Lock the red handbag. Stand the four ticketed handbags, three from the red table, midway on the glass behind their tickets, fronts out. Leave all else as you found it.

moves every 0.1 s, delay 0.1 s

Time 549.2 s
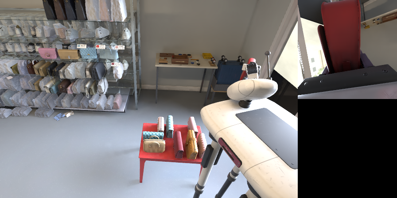C536 R698639549549533581414506550060e689702473

B511538492
B511539491
B512541491
B512542491
B513544491
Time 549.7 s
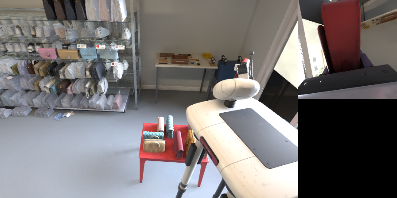C536 R682639547552533579415506553060e671702472

B513545491
B514546491
B514546490
B514547490
B514548490
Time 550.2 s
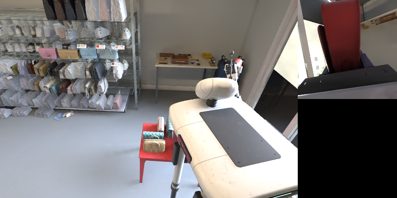C536 R664639546554533577417506555060e650702471

B514549490
B514549489
B514550489
B515550489
B515550490
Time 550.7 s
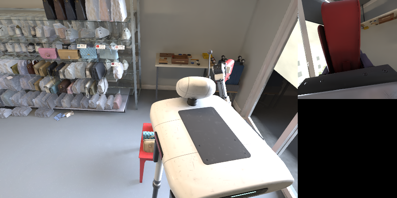C536 R645639544557533575419506559060e628702470

B515550490
B515550490
B515550489
B514549489
B514549489
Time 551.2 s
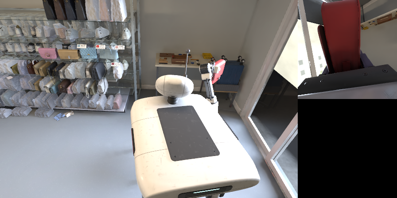C536 R625639544560533573421506561060e605702470

B514548490
B514548490
B514547490
B514547490
B514545491
